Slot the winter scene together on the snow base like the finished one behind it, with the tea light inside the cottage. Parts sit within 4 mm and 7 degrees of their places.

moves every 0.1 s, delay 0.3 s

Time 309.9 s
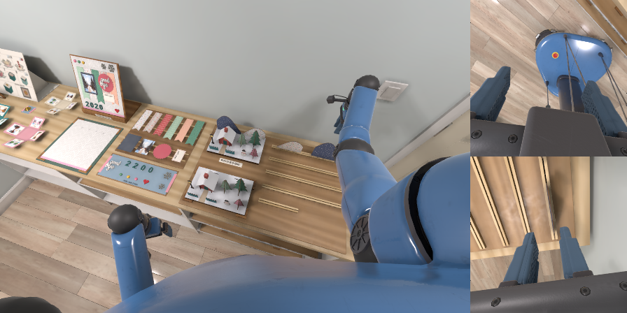C557 R621675398500600500527500596030e586618325 L434692285500600500597500523094e457654211

hold
hold
R499502499 L500502500
R499508500e499509500 L500507500e500508500
R500515500e500517501 L500515499e500517500
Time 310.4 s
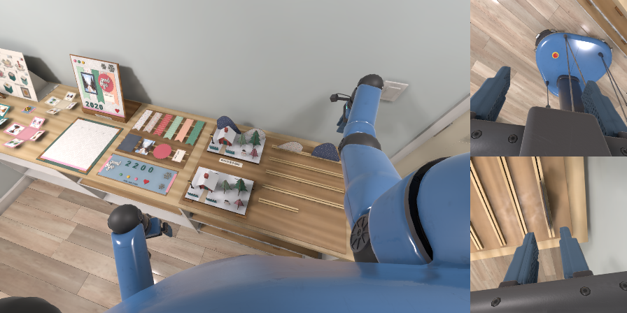C557 R623675399499600501529500596030e589614327 L434692285500600500597500523094e457654211

R500522500e500521501 L500522499e500522500
R500526500e500521501 L500526500e500521499
R500525500e500520500 L500525500e500520499
R500520500e500520500 L500520500e500520500
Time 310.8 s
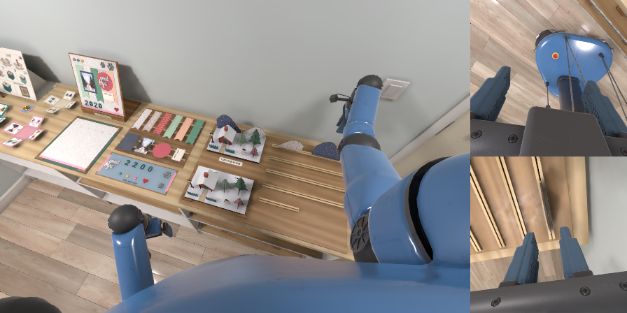C557 R623675399499600500529500596030e589614327 L434693285500600500597500523094e457654211

R500518500e500520500 L500519500e500520500
R500519500e500520500 L500519500e500520500
R500519500e500520500 L500519500e500520500
R500514500e500520500 L500514500e499521502
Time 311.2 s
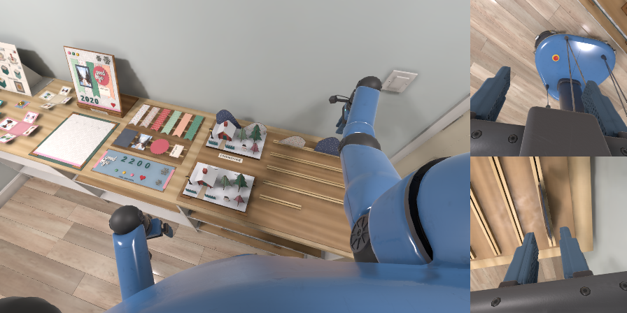C557 R623677399499600500529500596030e589614327 L434694285500600500597500523094e457654211

R500507500e500514500 L500507500e499515502
hold
R500499499
hold
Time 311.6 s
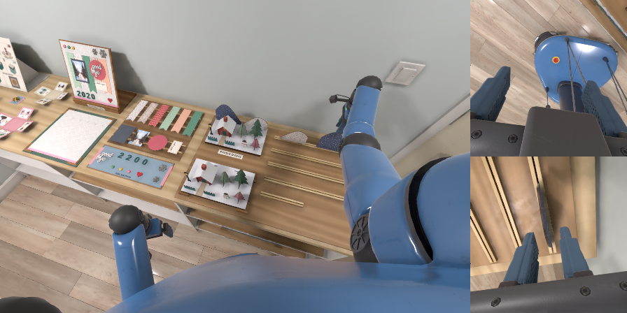C557 R623676399499600501529500596030e589614327 L434693285500600500597500523094e457654211

hold
R499505495499500499500
R498511491
R498516493
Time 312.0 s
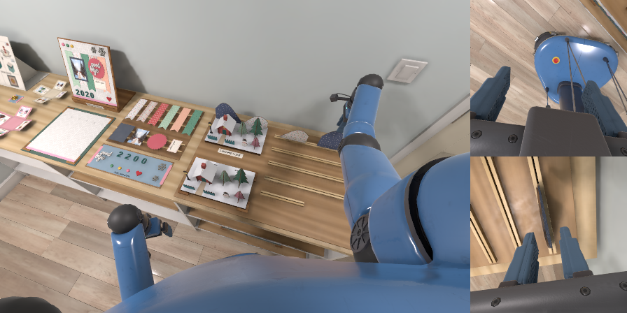C557 R623675399499600501529500596030e589614327 L434692285500600500597500523094e457654211

R500518497
R500516499
R500511500
R500506500
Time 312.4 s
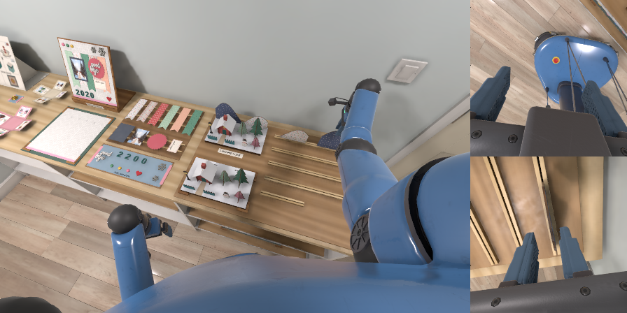C557 R623679396500600500529500596030e588618324 L434692285500600500597500523094e457654211

hold
hold
R500500500500500500470
R500500500
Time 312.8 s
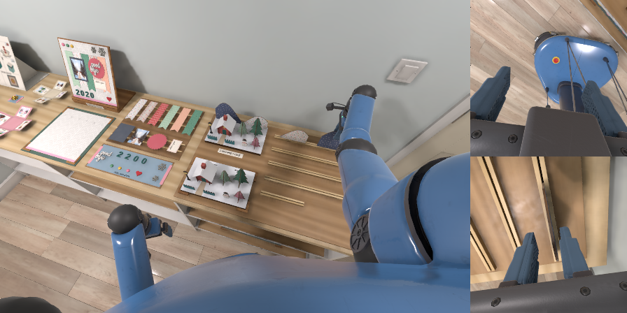C557 R623684396500600500529500596030e588617325 L434692285500600500597500523094e457654211

hold
hold
hold
hold
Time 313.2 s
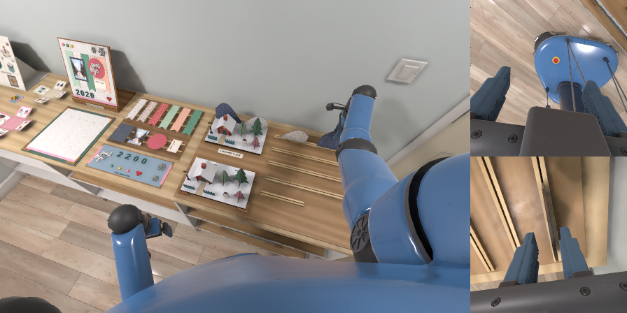C557 R623684396500600500529500596029e588617325 L434692285500600500597500523094e457654211

hold
hold
R499488500
R498476499
R489471498
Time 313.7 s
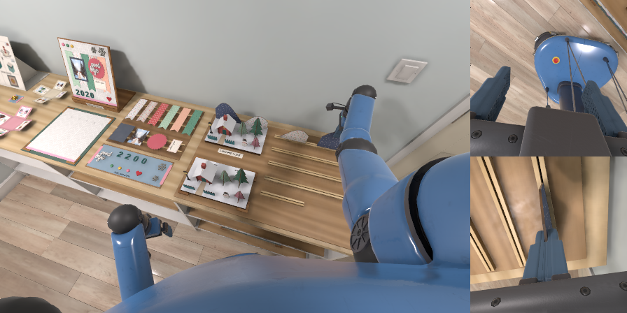C557 R623684396500600500529500596002e588617325 L434692285500600500597500523094e457654211

R478472496
R465476495501500499500
R454482494502500499500
R449488493504500499500
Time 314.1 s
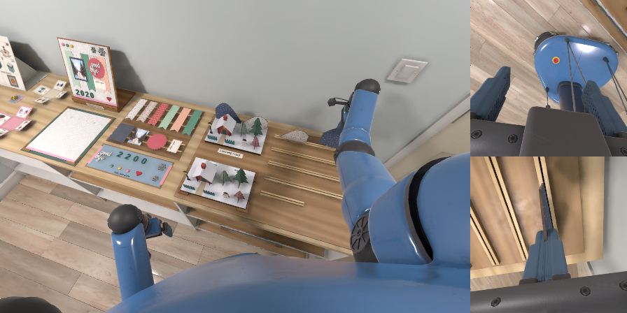C557 R621676396500600500529500596002e586620323 L434692285500600500597500523094e457654211

R448493493506500499500
R447496493506500499500
R447498493506500500500
R447499493505500500500
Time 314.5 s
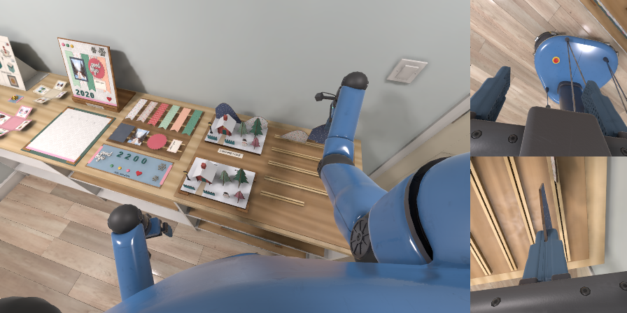C557 R603668393502600504529495596002e576630318 L434692285500600500597500523094e457654211

R447500493504500501500
R447501493
R447502493501500502500
R448503492501500502500
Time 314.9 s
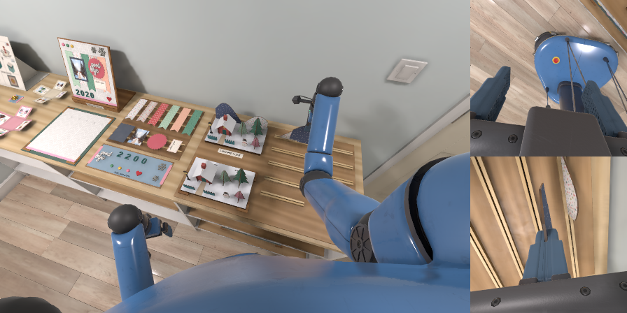C557 R579666390503599513529486595002e564639310 L434692285500600500597500523094e457654211

R448503491500499502500
R447503492500499503500
R447504492500500503500
R447504492
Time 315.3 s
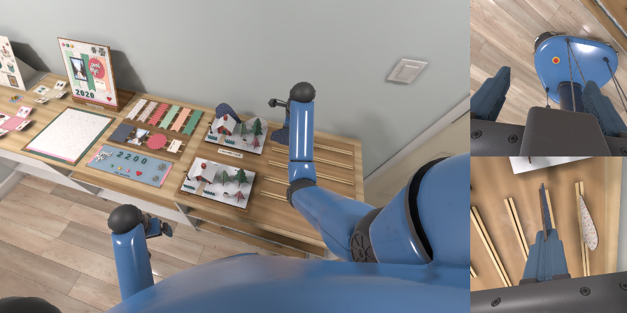C557 R556667386501599516529484594002e555643305 L434692285500600500597500523094e457654211

R447504492499500502500
R447504491498500502500
R448504491497500502500
R448505491497499501500
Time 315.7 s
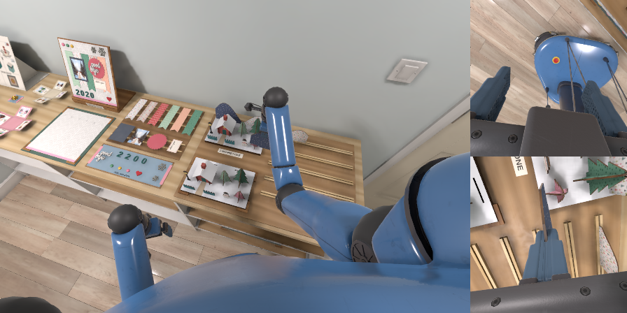C557 R533669383498599516529485594002e547644302 L434692285500600500597500523094e457654211

R448506491496499500500
R448505491495500499500
R449505490494500499500
R451506490494500498500
